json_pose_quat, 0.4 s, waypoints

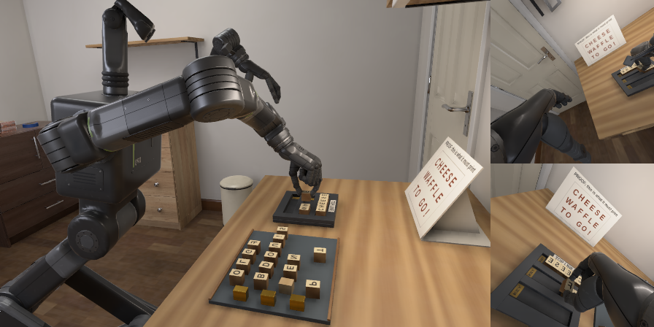R 537 26 68, 0 -1 -100, 98 -18 0, 9, tips 15 29 124, 15 63 125, 7 45 63, -10 43 56, -22 42 51. L 390 321 283, 0 0 -100, -100 0 0, 96, tips 15 12 123, 21 -106 124, 4 -106 125, -13 -107 122, -28 -104 102. Base. Camera 508 -850 406, -14 95 -28, 99 14 -5
{"right": {"position": [0.537, 0.026, 0.068], "rotation": [0.002, 0.767, 0.642, -0.001], "gripper": 0.009, "thumb": [0.015, 0.029, 0.124], "index": [0.015, 0.063, 0.125], "middle": [0.007, 0.045, 0.063], "ring": [-0.010, 0.043, 0.056], "little": [-0.022, 0.042, 0.051]}, "left": {"position": [0.390, 0.321, 0.283], "rotation": [0.001, 0.707, -0.707, 0.000], "gripper": 0.096, "thumb": [0.015, 0.012, 0.123], "index": [0.021, -0.106, 0.124], "middle": [0.004, -0.106, 0.125], "ring": [-0.013, -0.107, 0.122], "little": [-0.028, -0.104, 0.102]}, "base": [0.000, 0.000, 0.000]}

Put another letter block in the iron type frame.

{"right": {"position": [0.538, 0.029, 0.066], "rotation": [0.000, 0.767, 0.642, 0.002], "gripper": 0.000, "thumb": [0.016, 0.041, 0.121], "index": [0.017, 0.051, 0.121], "middle": [0.006, 0.044, 0.063], "little": [-0.021, 0.041, 0.051]}, "left": {"position": [0.390, 0.320, 0.282]}}
